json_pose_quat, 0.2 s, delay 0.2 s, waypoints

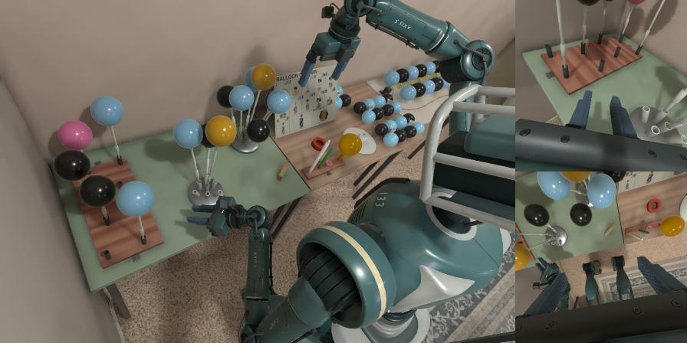R 477 -54 469, 0 0 -100, 0 -100 0, 110. L 409 312 95, 62 61 -50, 69 -72 -1, 30. Base. Camera 43 534 908, 41 -47 -78, -51 -83 23
{"right": {"position": [0.477, -0.054, 0.469], "rotation": [0.001, -1.000, 0.001, 0.000], "gripper": 0.110}, "left": {"position": [0.409, 0.312, 0.095], "rotation": [0.193, -0.805, -0.320, -0.462], "gripper": 0.030}, "base": [0.000, 0.000, 0.000]}

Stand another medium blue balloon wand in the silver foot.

{"left": {"position": [0.390, 0.401, 0.090], "rotation": [0.195, -0.804, -0.322, -0.461]}}
